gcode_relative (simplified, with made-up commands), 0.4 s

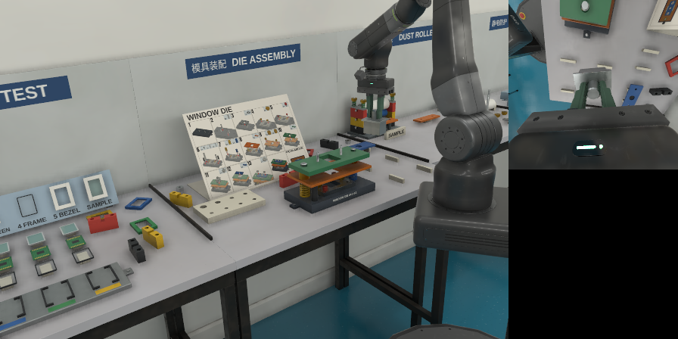R 332 -303 213, 0 0 -100, 93 -37 0, 24. Base. Camera 127 1200 600, 38 -86 -35, -92 -38 -7

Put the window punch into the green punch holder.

G91 G1 X40.3 Y81.9 Z22.3 A-0.3 B0.0 C-5.8 S0.0
